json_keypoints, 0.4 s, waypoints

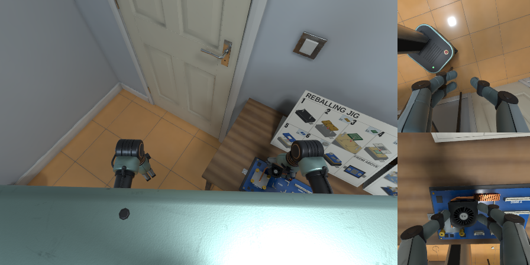R 325 -331 87, 0 1 -100, -49 -87 -1, 49, tips 0 -34 145, 12 32 147, -12 32 147. L 306 231 82, -3 3 -100, 77 64 -1, 24, tips 0 21 145, 12 -20 147, -12 -20 146. Base. Camera 113 1 872, 44 1 -90, 3 -100 0
{"right": {"points": [324.3, -332.4, 206.5, 341.4, -300.9, 86.9, 307.6, -361.0, 86.1], "thumb": [0.0, -33.7, 145.4], "index": [11.5, 32.4, 146.7], "middle": [-11.5, 32.3, 146.8]}, "left": {"points": [310.4, 227.6, 201.9, 323.1, 244.8, 81.8, 289.6, 216.6, 82.2], "thumb": [0.0, 20.9, 145.2], "index": [11.5, -19.8, 146.6], "middle": [-11.5, -20.3, 146.5]}, "base": [0.0, 0.0, 0.000]}

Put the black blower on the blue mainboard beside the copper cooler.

{"right": {"points": [281.5, -369.1, 190.1, 295.4, -343.4, 70.6, 268.2, -390.4, 69.6], "thumb": [0.0, -22.3, 143.0], "index": [11.5, 24.3, 144.8], "middle": [-11.5, 23.7, 145.5]}, "left": {"points": [310.2, 227.5, 201.9, 323.1, 244.8, 81.8, 289.5, 216.4, 82.2], "thumb": [0.0, 21.0, 145.2], "index": [11.5, -20.0, 146.8], "middle": [-11.5, -19.9, 146.6]}}
